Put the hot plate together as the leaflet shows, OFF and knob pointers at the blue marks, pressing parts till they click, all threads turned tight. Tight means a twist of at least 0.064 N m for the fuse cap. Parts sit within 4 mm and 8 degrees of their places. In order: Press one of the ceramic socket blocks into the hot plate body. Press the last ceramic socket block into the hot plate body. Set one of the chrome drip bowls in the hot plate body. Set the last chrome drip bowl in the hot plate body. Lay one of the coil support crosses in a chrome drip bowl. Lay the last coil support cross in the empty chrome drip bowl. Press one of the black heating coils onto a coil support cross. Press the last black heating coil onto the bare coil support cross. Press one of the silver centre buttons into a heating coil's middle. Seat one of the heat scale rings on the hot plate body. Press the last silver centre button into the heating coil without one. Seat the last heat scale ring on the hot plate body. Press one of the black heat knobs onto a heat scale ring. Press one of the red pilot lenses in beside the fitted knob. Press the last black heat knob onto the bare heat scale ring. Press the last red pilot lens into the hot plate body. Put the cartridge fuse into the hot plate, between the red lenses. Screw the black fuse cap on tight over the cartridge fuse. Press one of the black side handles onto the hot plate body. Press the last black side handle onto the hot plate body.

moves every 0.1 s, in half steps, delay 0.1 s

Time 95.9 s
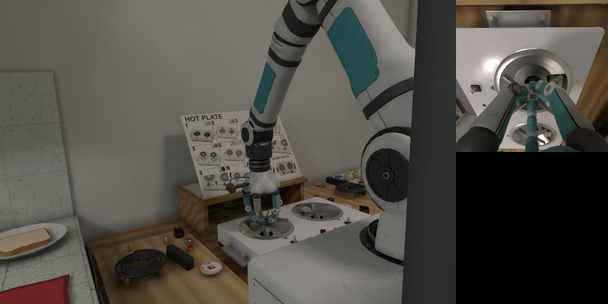C510 R523587454504600500542498591017t500494646i509500647m511514645r485521646l486496646e546450389

R501508498
R503508499
R503506499
R503506499
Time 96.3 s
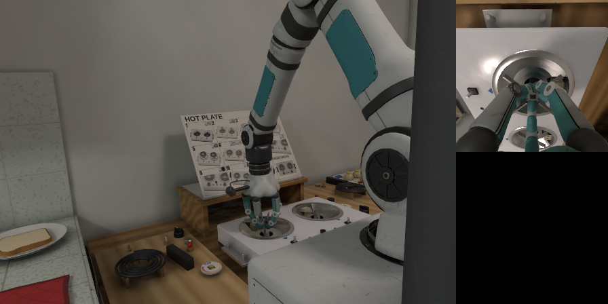C510 R523589454504600500542498591017t500494646i509500647m511514645r485521646l486496646e546451390

R501508498
R501508498
R503508499m491490493
R503508499
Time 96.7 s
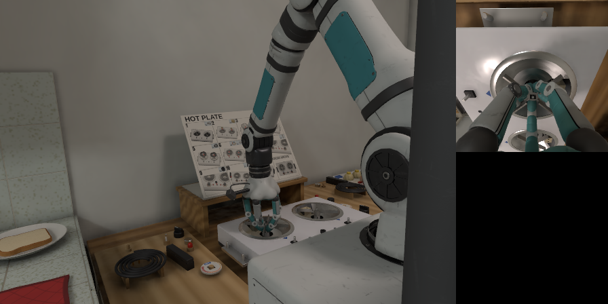C510 R523591454504600500542498591017t500494646i509500647m511514645r485521646l486496646e545452391

R501506498
hold
hold
R503498499
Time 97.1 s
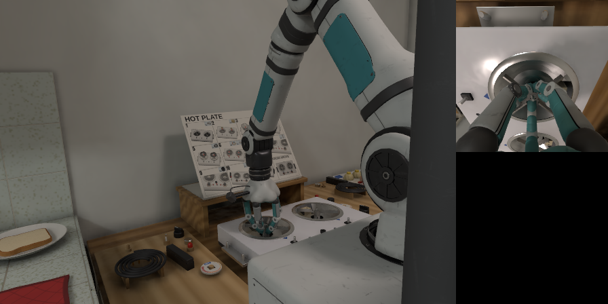C510 R523592454504600500542498591017t500494646i509500647m510514645r485521646l486496646e545452392

hold
Rt500506497i491501495m495495497r505494497l508502496
Rt500501500i499500500m500499500r500499500l501500500
Rt500499500i501500500m500501500r500501500l499500500
Rm500501500
Rt500499499i500500499m500501499r500500499l500500499
Rt500499499i500500499m501501499r500501499l499500499
Rt500494500i504499499m503504500r497504500l496498500
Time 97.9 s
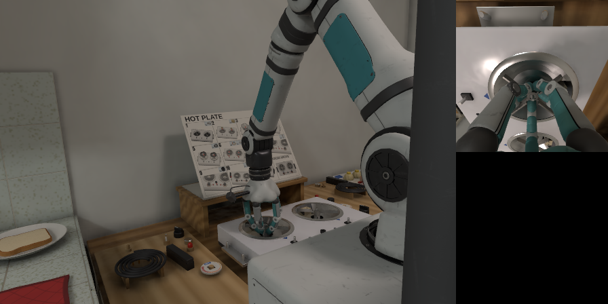C510 R523592454504600500542498591021t500492646i512498648m512516645r483523646l484496647e545452392

Rt500486500i509496499m506508501r495508500l491496500
Rt500479499i512495499m507510501r493510500l489496500
Rt500480498i513494499r495507500l492497500
Rt500492500i507496500m503503500r498503500l497499500
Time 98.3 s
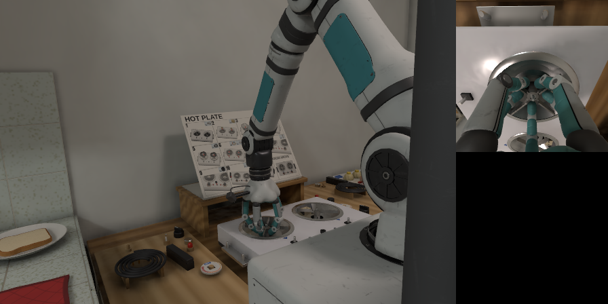C510 R523592454504600500542498591049t500472645i522494646m518525646r477531646l474492646e545452392

Rt500501501m501500500r500499500l501500500
Rm499499500r501498500
Rm498498500r502498500
Rr502498500
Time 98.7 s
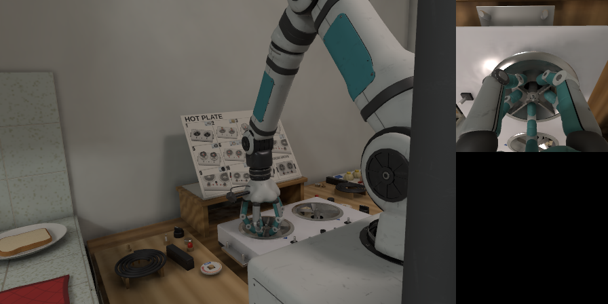C510 R523592454504600500542498591046t500473646i525492646m518524646r478530646l475492646e545452392

Rm498498500r502498500
Ri499500500m498498500r502497500
Rm498497500
Rr502497500
hold
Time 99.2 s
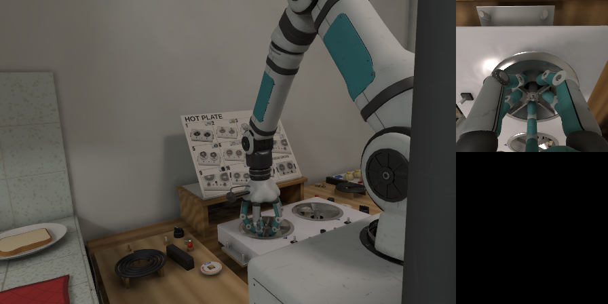C510 R523592454504600500542498591041t500473646i525492646m515521646r481526646l475492646e545452392

Rr502497500
hold
Rr502497500
hold
Rr502497500
hold
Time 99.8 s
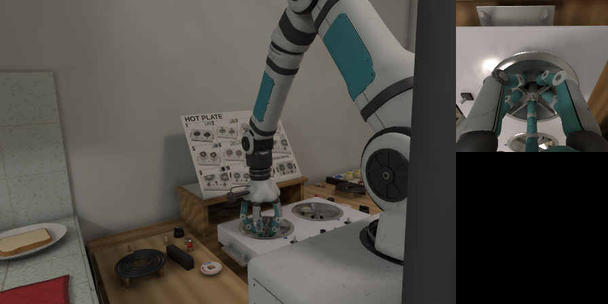C510 R523592454504600500542498591038t500473646i524492646m515521646r483523646l475492646e545452392

hold
R501476498t500496500i505499500m503504500r498503500l496498500
R495454497500498500500t500497500i503499500m502503500r499502500l497499500
R464450486500492500500t500495500i506498500m504505500r497504500l494498500
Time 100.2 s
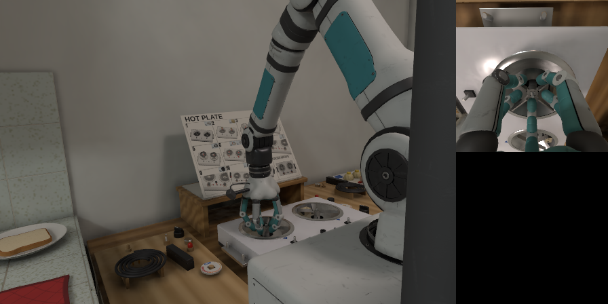C510 R523588454504600501541498591042t500471646i527491646m517523646r483524646l473491646e546450389

R431460476499486502500t500498500i502499500m502502500r499501500l498499500
R406476470499480502500t500496500i505499500m503504500r497504500l495499500
R396490467499476502500t500498500i502499500m501502500r499502500l498499500
R396498464497472501500t500495500i505498500m503504500r497504500l495499500
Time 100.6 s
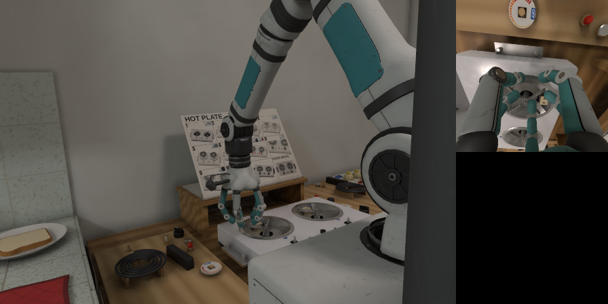C510 R500582447503600501525499597051t500467646i531490646m520527646r481527646l468490646e540449384

R396500464499468502500t500498500i502499500m501502500r499502500l498499500
R395502466498466503500t500495500i505499500m503504500r497504500l495499500
R395504466498466503500t500498500i502500500m501502500r498502500l498499500
R395504466500468504500t500495500i505499500m503504500r497504500l495498500
